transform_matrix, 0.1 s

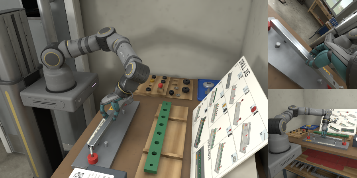R 395 -196 65, 0 0 -100, -100 0 0, 15, tips 14 26 104, 20 54 105, 5 53 105. Base. Camera 666 -793 534, -25 84 -48, 96 26 -4
matrix: -0.002 -1.000 0.000 0.395 -1.000 0.002 0.000 -0.196 0.000 0.000 -1.000 0.065; gripper: 0.015; thumb: 0.014 0.026 0.104; index: 0.020 0.054 0.105; middle: 0.005 0.053 0.105
base: 0.000 0.000 0.000

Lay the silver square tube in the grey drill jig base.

matrix: 0.015 -1.000 -0.005 0.395 -1.000 -0.015 -0.008 -0.195 0.008 0.005 -1.000 0.063; gripper: 0.000; thumb: 0.017 0.045 0.097; index: 0.019 0.043 0.102; middle: 0.005 0.044 0.101
